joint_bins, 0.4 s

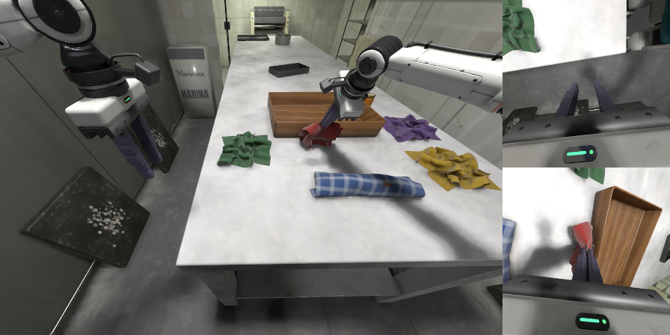R joints 102 38 -99 74 81 -67 -52, 688 -266 121, 50 -1 -86, 86 0 50, 3. L joints 117 50 -99 105 110 -97 -34, 429 230 161, 0 0 -100, -100 -1 0, 40. Torso joints 398. Base. Head 0 45. Camera 151 0 429, 71 0 -71, 0 -100 0

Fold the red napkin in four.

125 141 126 153 119 131 143 11 128 128 128 128 128 128 128 80 128 128 128 128 128 128
